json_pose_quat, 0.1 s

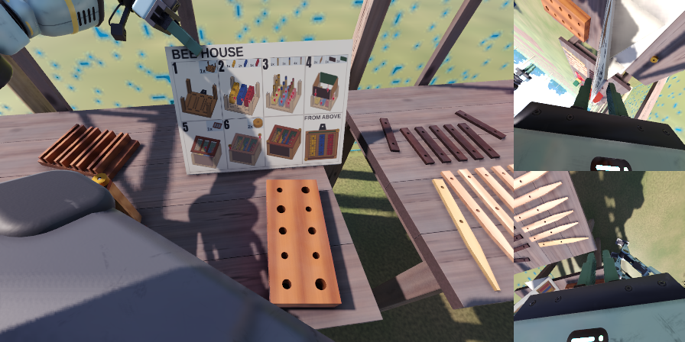R 440 -366 301, 0 0 -100, -86 -51 0, 14. L 584 402 257, 12 -78 -61, 75 48 -46, 28. Base. Head 29 51. Camera 188 36 481, 55 30 -78, 48 -88 0
{"right": {"position": [0.440, -0.366, 0.301], "rotation": [0.000, 0.868, -0.497, -0.002], "gripper": 0.014}, "left": {"position": [0.584, 0.402, 0.257], "rotation": [0.228, 0.348, 0.828, -0.376], "gripper": 0.028}, "base": [0.000, 0.000, 0.000], "head": [0.500, 0.899]}

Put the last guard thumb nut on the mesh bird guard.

{"right": {"position": [0.440, -0.366, 0.302]}, "left": {"position": [0.588, 0.396, 0.257], "rotation": [0.229, 0.347, 0.828, -0.376]}}
